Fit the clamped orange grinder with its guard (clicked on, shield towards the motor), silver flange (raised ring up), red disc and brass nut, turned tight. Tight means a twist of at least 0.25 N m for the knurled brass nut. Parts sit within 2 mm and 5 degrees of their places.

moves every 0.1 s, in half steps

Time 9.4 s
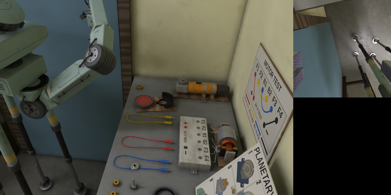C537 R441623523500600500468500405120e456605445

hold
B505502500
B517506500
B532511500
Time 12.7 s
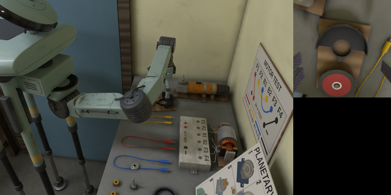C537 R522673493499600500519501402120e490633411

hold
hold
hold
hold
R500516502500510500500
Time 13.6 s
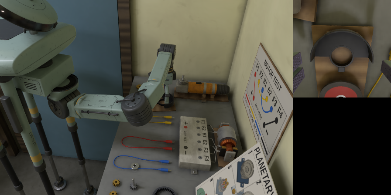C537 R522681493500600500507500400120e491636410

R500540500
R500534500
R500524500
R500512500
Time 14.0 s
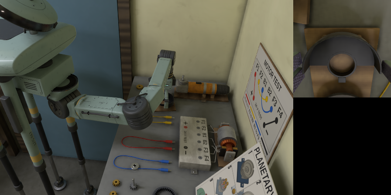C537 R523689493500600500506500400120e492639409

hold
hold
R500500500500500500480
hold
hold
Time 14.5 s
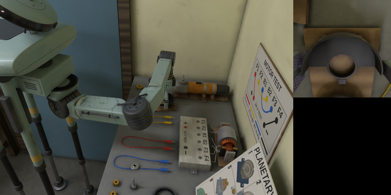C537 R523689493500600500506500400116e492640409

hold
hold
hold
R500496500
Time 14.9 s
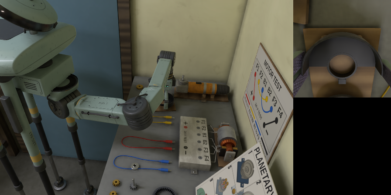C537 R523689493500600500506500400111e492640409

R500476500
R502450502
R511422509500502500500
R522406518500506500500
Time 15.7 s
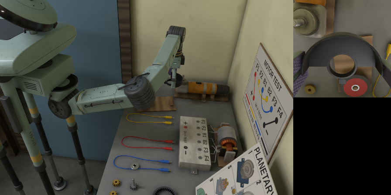C537 R534661503499600500495500400111e494626426

R576466566500512498500
R578478566500510498500
R563500552
R543512534
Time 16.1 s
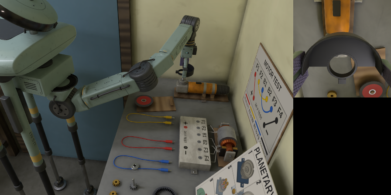C537 R549656516498600500488500401111e496624449

R523512516
hold
hold
hold
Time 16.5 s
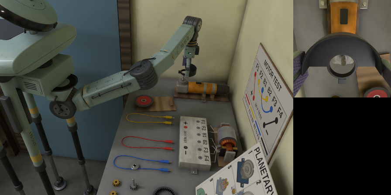C537 R551658518500600500488500401111e497625452

R492518497500502500500
R486536497
R488544497
R494540499
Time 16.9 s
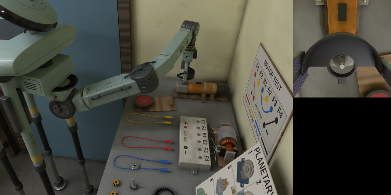C537 R549664517500600500488500401111e498627448

R498534500
R500526500
R500520500
R500518500
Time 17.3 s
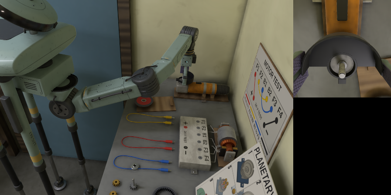C537 R549670517500600500487500401111e499630446

R500512500
hold
hold
R500506500500502500510
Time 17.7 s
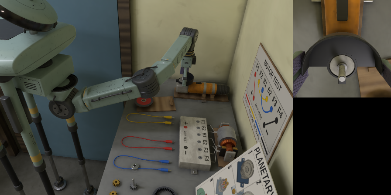C537 R549671517500600500487500401111e499631445

hold
hold
hold
hold
R500498500
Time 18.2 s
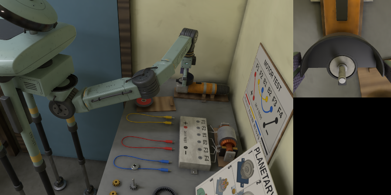C537 R549672517500600500487500401120e499631445

R498490500
R494472501
R492462501
R490462501
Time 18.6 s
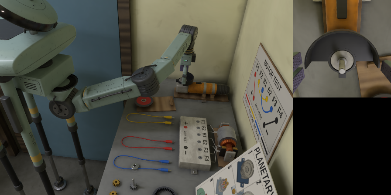C537 R548667517500600500487500401120e498629446

R494474501
R496486502
hold
hold
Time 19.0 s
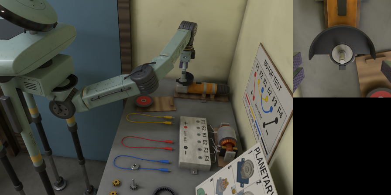C537 R547663518500600500487500401120e497627446

R500500500500500500476
R500500500
hold
hold
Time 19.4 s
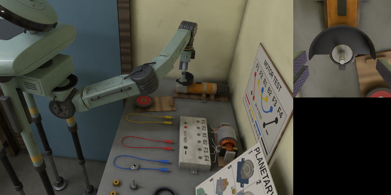C537 R547663517500600500487500401104e497627446

hold
hold
R500506500
R500516500
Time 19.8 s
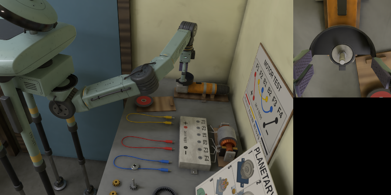C537 R547664518500600500487500401096e497627446

R500524500
R502530500
R502534500
hold
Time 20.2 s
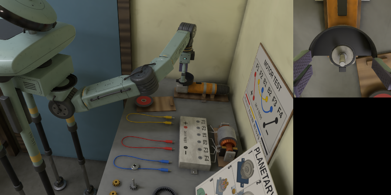C537 R547665518501600500487501401099e498628445

R500524498
R500514498500500504494
R500504500
R500498500
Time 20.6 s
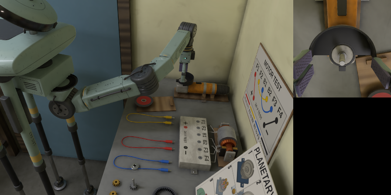C537 R547664518500600500487500401096e498628446

R500496500500500502524
hold
hold
hold
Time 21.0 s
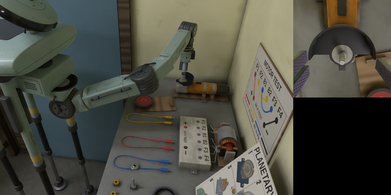C537 R547664517500600500487500401111e498627446

hold
hold
R504506500
R508518499
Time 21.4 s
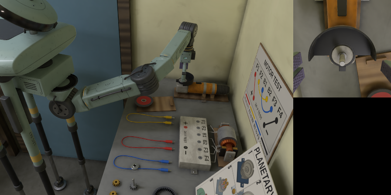C537 R548665518500600500487500401120e498628446

R510528499
R510532497
R506524499
R502512500
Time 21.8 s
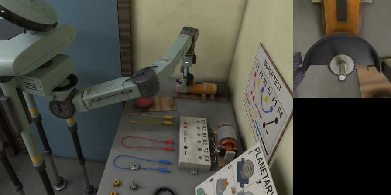C537 R549670517500600500487500401120e499630446

hold
hold
R500500500500500500480
hold
hold
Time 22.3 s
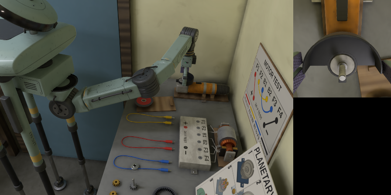C537 R549670517500600500487500401117e499631446

hold
R500500500
hold
hold
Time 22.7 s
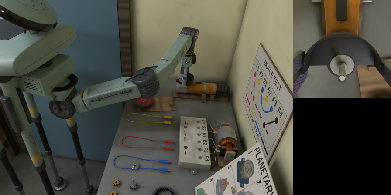C537 R549670517500600500487500401111e499630446

hold
R500498500
R500494500
hold
R500492500
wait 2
R500492500500500500510
hold
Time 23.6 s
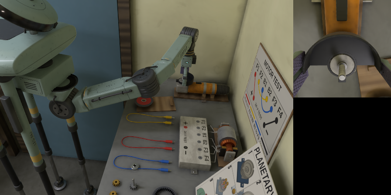C537 R549670517500600500487500401112e499630446

hold
hold
R500492500500500500460
R500468500500500500460
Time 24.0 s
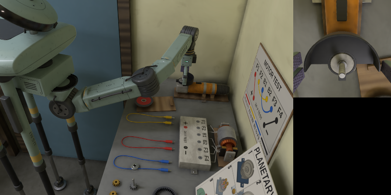C537 R549668517500600500487500401120e498630446

R493450487500500500460
R483448466500500500460
R472460439500500500460
R462474418500500500460
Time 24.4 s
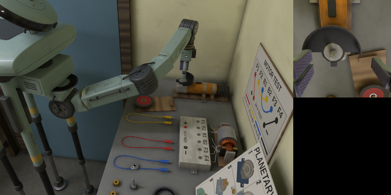C537 R546659511500600500487500401091e496625440

R455484403500502502460
R452494397500502502462
R450500397500504502500
R452506397500504502500
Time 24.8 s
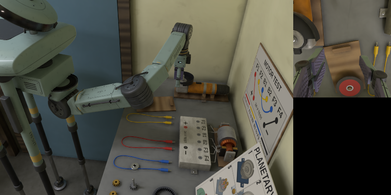C537 R536656490501600501485501401054e490624417

R452508397498506502500
R452510397498506502500
R450512399500506502500
R450514399500506504500
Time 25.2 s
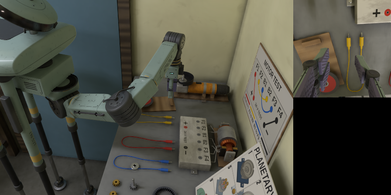C537 R526658468501600500481501402044e479626396

R454514399500508502500e423500420
R452516397500508502500e407488421
R452518399500506502500e412500431
R452520399500506502500
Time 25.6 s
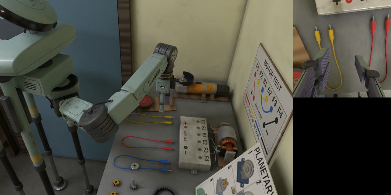C537 R516662447501600500476501403044e461627380

R454522399500506502500e407512443
R454522401498506502500e398498450
R452522399498506502500e400508456
R454524401500504502500e399508464
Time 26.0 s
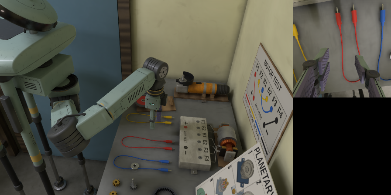C537 R506666426500600500472500404044e440629368

R455528403500504502500e394504471
R452530401e400514476
R453532405e403514484
R457536409e406506493
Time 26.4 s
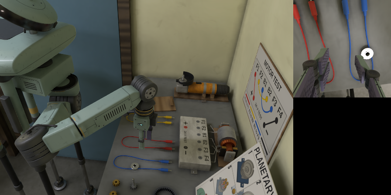C537 R496673405500600501470500405044e418632363

R463536422e424514495
R473536443e448520495
R485528468e472520495
R493514487e490512497
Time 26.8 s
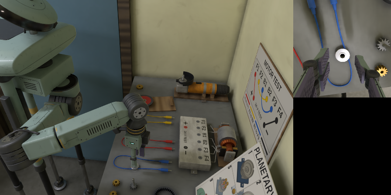C537 R490680392500600500470500405044e406635362

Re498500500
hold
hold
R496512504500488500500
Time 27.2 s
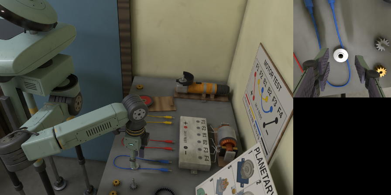C537 R490680392500600500470500405044e406635362

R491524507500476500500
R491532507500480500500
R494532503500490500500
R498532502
